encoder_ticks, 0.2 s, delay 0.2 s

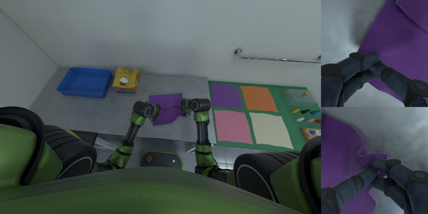R joints -8 -8 125 20 -82 151, 441 -130 61, 0 0 -100, -76 -65 0, 0, tips 0 -7 143, 12 5 147, -12 0 144. L joints -20 -13 126 17 -77 155, 398 72 43, 0 0 -100, 69 -72 0, 0, tips 0 2 144, 12 -3 146, -12 -2 146. Torso joints 598. Base. Head 5 62. Camera 96 6 784, 47 4 -88, 9 -100 0
1954,1961,3465,2278,1114,3772,0,0,-7,143,12,5,147,-12,0,144,1819,1905,3481,2241,1174,3814,0,0,2,144,12,-3,146,-12,-2,146,598,0,0,2048,2106,2754

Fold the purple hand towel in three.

1954,1961,3465,2279,1114,3772,0,0,5,137,12,-8,141,-12,-8,141,1827,1910,3487,2254,1155,3798,0,0,4,144,12,-3,147,-12,-2,146,598,0,0,2048,2106,2754
